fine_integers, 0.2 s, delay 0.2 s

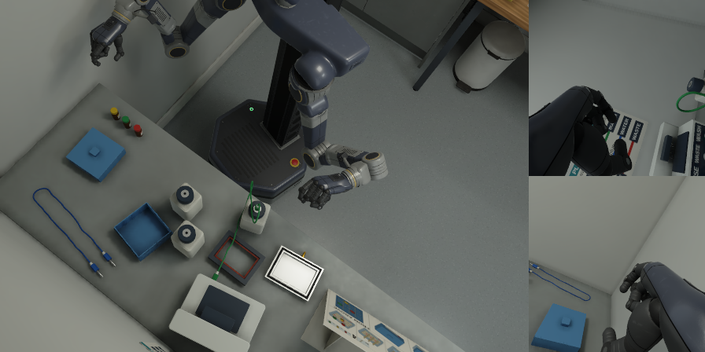R 530 -230 333, 43 28 -86, 87 14 48, 36, tips 15 12 112, 15 82 113, 6 43 74, -10 40 66, -21 39 59. L 309 498 332, 82 22 -52, -55 55 -63, 14, tips 17 -26 107, 18 -67 108, 6 -43 74, -10 -40 66, -21 -39 60. Base. Camera 743 655 1652, -28 -21 -94, -79 60 10
52958,-22953,33332,18076,22418,7601,3595,1509,1154,11153,1487,8169,11259,612,4328,7441,-1017,4036,6583,-2122,3919,5928,30882,49821,33165,-11164,18235,-3375,1378,1743,-2632,10681,1775,-6696,10774,643,-4322,7447,-984,-3994,6604,-2109,-3881,5967,0,0,0

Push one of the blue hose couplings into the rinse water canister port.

52921,-22965,33339,18078,22423,7616,3595,1509,1154,11153,1487,8169,11259,612,4328,7441,-1017,4036,6583,-2122,3919,5928,30864,49800,33182,-11159,18246,-3365,1397,1746,-2623,10682,1715,-6751,10792,608,-4326,7415,-988,-3994,6578,-2084,-3873,5972,383,-1,238
